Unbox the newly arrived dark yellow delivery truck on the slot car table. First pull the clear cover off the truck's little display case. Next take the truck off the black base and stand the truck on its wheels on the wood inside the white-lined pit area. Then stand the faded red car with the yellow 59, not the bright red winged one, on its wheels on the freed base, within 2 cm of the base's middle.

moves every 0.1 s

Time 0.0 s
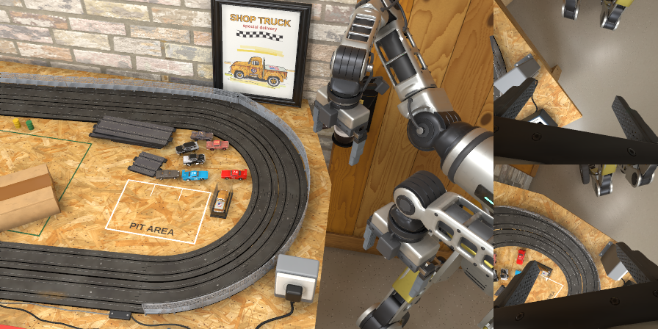C548 R551700448500600500555500417110e578657514 L569710377500600500555500417110e616653323

hold
hold
R497500501499503500500
R493501502497507500500
R488501502496511500500
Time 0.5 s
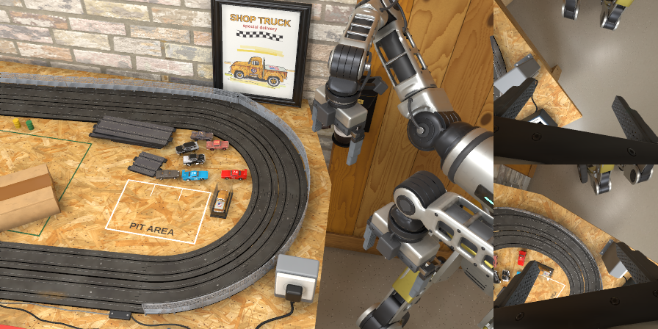C548 R549700448500600498551498414110e578658514 L569710377500600500555500417110e616653323

R483502503495516499500
R479503505493520499500e497516507
R475505507492524498500e495521508
R472508509492527497500e495522508
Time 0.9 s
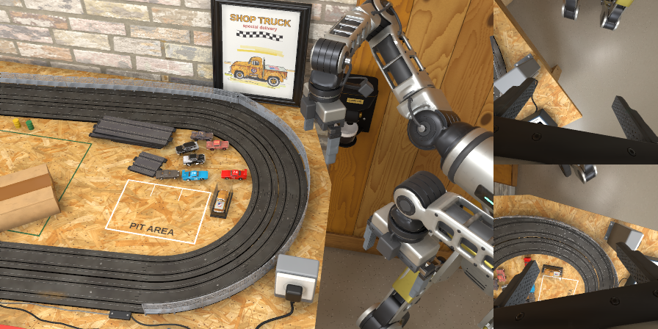C548 R540701451500599488524488404110e577665517 L569710377500600500555500417110e616653323

R469512510492530496500e494522506
R466516510492532495500e492524505
R465521511493533493500e489526503
R464525511494534492500e488528502
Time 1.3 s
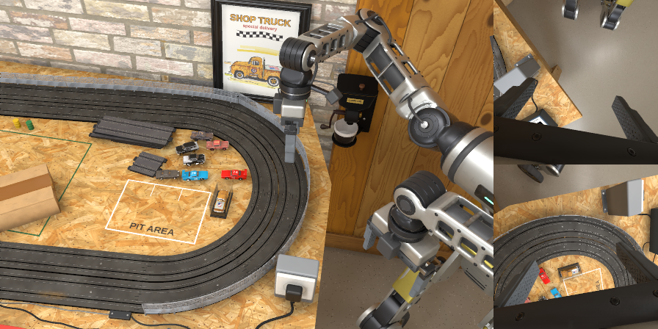C548 R526708455500597476476477406110e573675519 L569710377500600500555500417110e616653323

R464530510495535491500e486528499
R465534509497535490500e484526496
R467537507500535489500e482523493
R469539505502533489500e481521492
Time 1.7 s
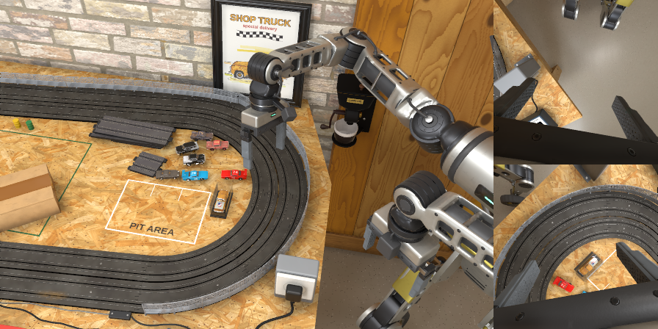C548 R511722459501596471429481432110e566686518 L569710377500600500555500417110e616653323

R471540504503532490500e482518489
R473539503505530492500e482516488
R476537502507528493500e482515486
R478534502508526494500e481513486
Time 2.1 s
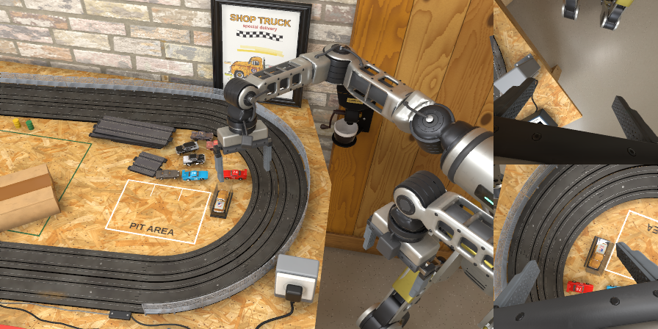C548 R499739460503597477405495470110e558694512 L569709377500600500555500417110e616653323

R480530503509524496500e483506485 Le500499500
R481525503509521498500e484502486
R482520504509519499500e486502487
R485518505509516499500e488502488
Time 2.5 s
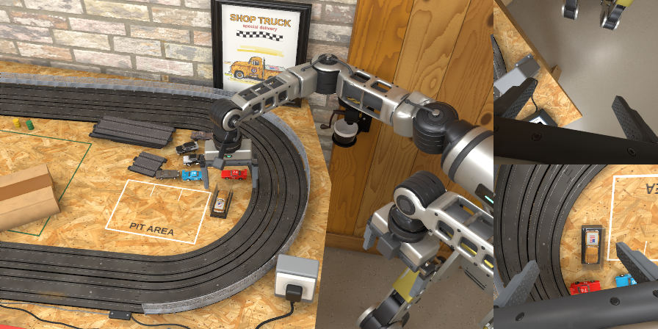C548 R491750462502599489400502502110e551696506 L569710377500600500555500417110e616652323

R488513504508513501500e490500490
R490509504506510501500e492498492
R493506503505507501500
R495503502503505501500
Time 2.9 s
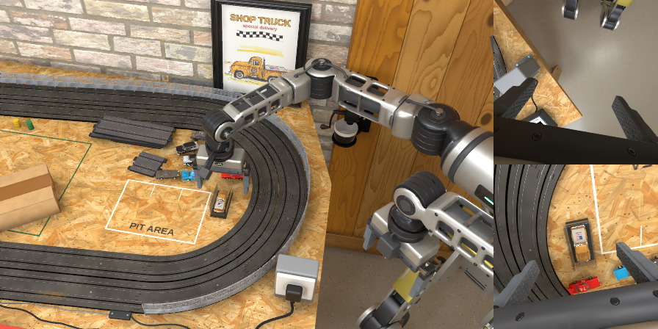C548 R487755464501600499402501518110e548696502 L569710377500600500555500417110e616653323

R498502501
hold
R500500500
hold
R500500500500500500483
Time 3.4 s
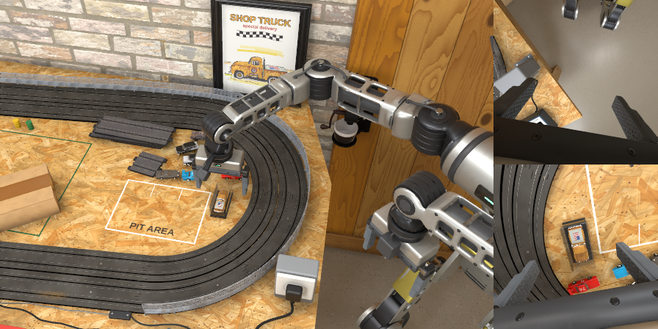C548 R486755464500600500402500520110e547696502 L569710377500600500555500417110e616653323

R500502501
R499506502500500500460
R499513503500500500467
R498520503
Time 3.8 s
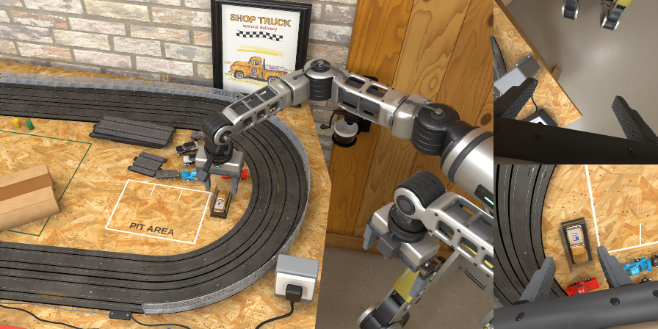C548 R486758465500600500402500520060e547697502 L569710377500600500555500417110e616653323

R498524503
R499525502
R500520501
R500513500500499500500
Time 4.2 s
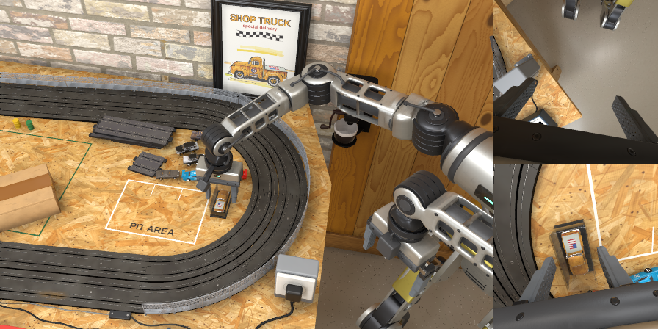C548 R485768466500600500402500520060e547699501 L569710377500600500555500417110e616653323

R500507500
R500503500500500500475
L496501502500502503500
L491503505500504507500
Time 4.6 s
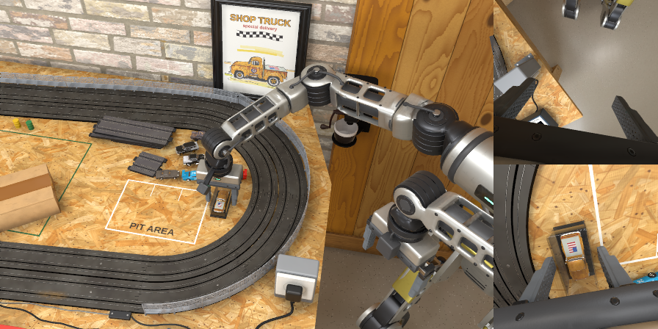C548 R485770465500600500402500520060e546699500 L568710377498600500554501416110e616653323

L486504509500506511500
L482504510500508515500
L482504510501510517500
L482503510501510517500
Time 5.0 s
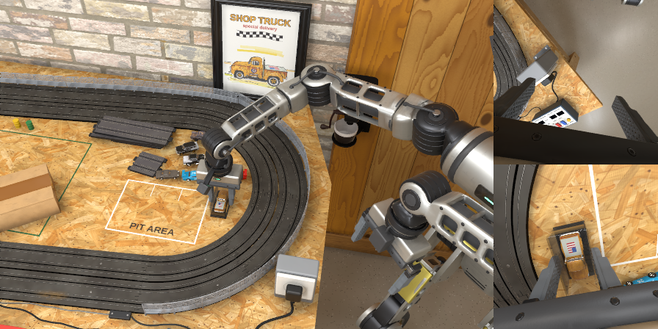C548 R485770466500600500402500520043e546699500 L562712381478598502543511410110e616653323

R500497500 L483503510500510517500
R500493500 L483503510500509517500
R500486499500501500500 L484502509501509516500
R501478498500503500500 L485502508501509516500
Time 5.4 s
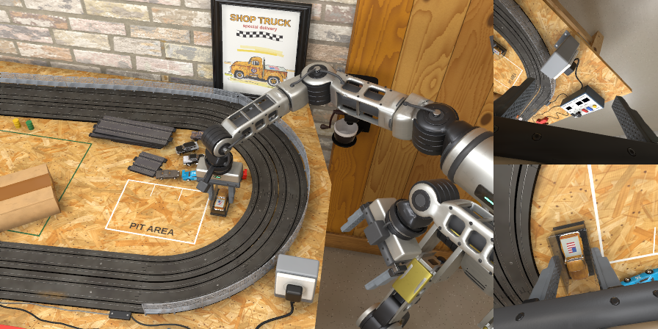C548 R485767465500600500402500520043e547699501 L554713386456589507526520406110e617654321

R504470494500504500500 L486502508501509517500
R508464488500505500500 L487501509500510517500
R514463479500506500500 L486501509500510516500
R519465471500507500500 L486501509501509517500
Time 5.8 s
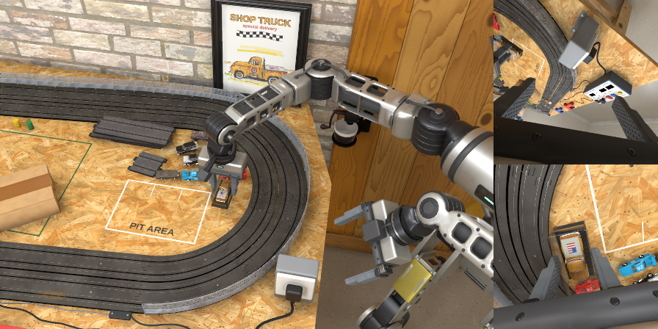C548 R489752460500600500404500528043e548696502 L548713390437576516506525403110e617656319

R522467467500508500500 L487501509501509517500
R523469465500508499500 L487500509500510517500
R523470465500508499500e491493490 L487500509500510517500
R523470465500508499500e491491488 L487500510501510517500
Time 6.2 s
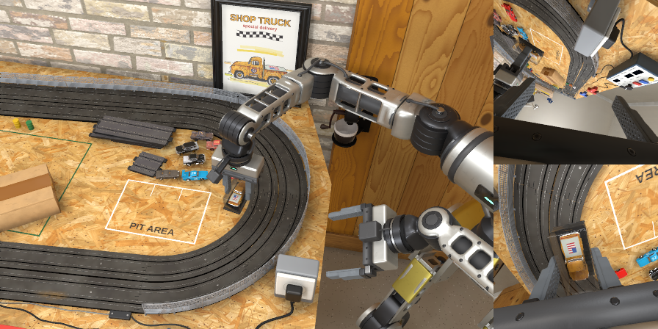C548 R498739446500600500408500539043e545694499 L542714394423558526486525404110e615662317

R523470465500508500500e490491486 L487500510501509517500
R524470465500508500500 L488500509500509516500
R522473468500507499500 L489500508500508515500
R518477473500506499500 L490500507500507513500
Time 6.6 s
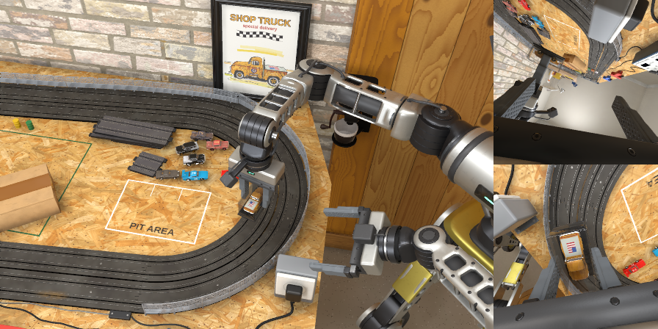C548 R508726431500600500413500549043e541690492 L537714398416539538468520407110e612674313

R515480476500505500500 L492500509501507512500e497544491
R514481479500504500500e495496491 L493499509501507511500e499573491
R513483481500504500500e494492486 L493500506500506510500e505592496
R511485483500503500500e495489487 L492500504500505510500e509589507
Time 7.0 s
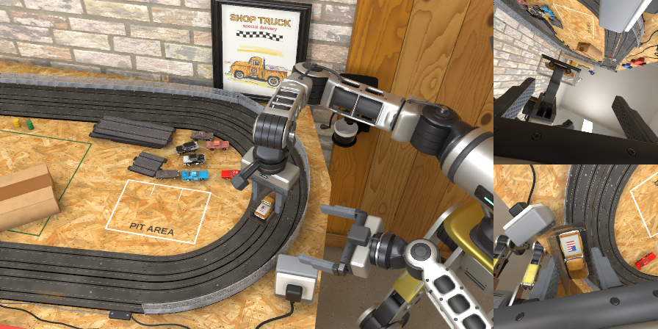C548 R514718421500600500417500555043e537687486 L534714401415525547456514412110e612702311

R511486483500503500500e496486488 L492500505500505510500e511576516
R512485483500503499500e497483488 L490501508501506512500e512566522
R512485482500503499500e498482487 L488501510501508515500e512552524
R509488486e499486490 L488502509501507515500e508534519
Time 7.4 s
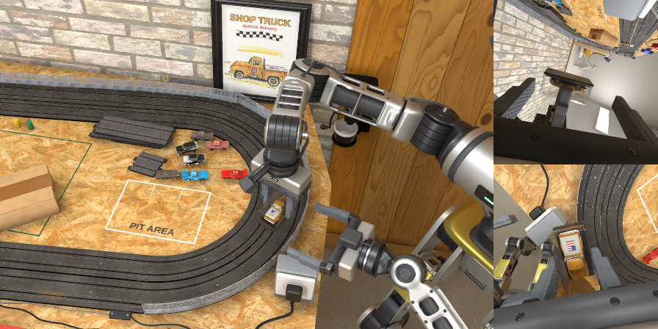C548 R519711414500600500419500559043e536680480 L530714405417510555446506416110e617729319

R505492491e500490494 L490501509500506512500e503518514
R502496496499501500500 L494501506500504507500
hold
hold
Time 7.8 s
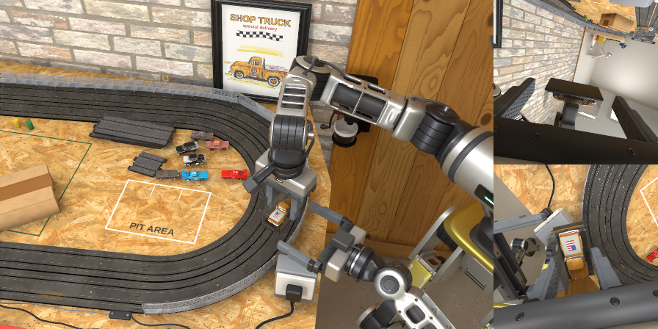C548 R521709411500600500420500560043e536677478 L527715407420500560440500420110e617734322

L500500500
L499500501
L496500503
L492500506e494501508
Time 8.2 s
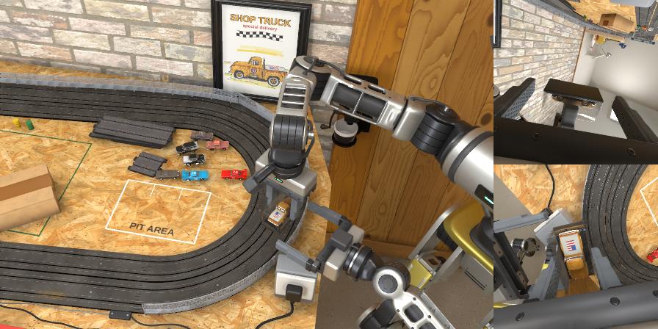C548 R521709412500600500420500560043e536677478 L526715408420500560440500420110e617734323

L487500510e491502514
L482500513e487499517
L484500512500501500500e488496514
L489500508
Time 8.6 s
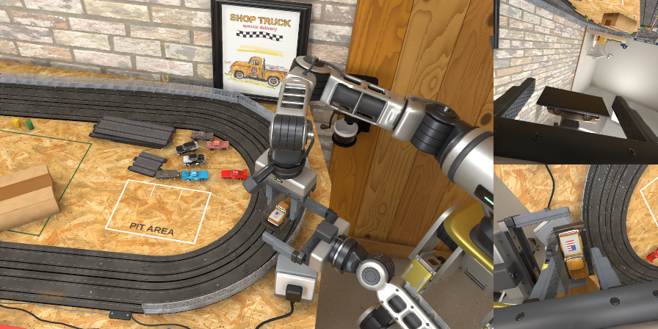C548 R521709412500600500420501560043e536677478 L519715413420500560440500420110e612734329

L495500504
hold
hold
L500500500500500500470
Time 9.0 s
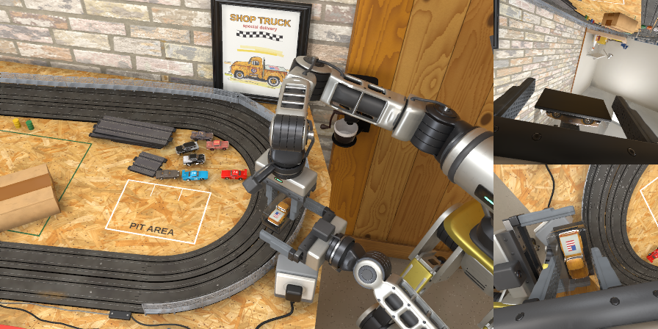C548 R521709412500600500420500560043e536677478 L518715413420500560440500420107e611733330

hold
hold
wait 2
R500497500
R500494500e501493498
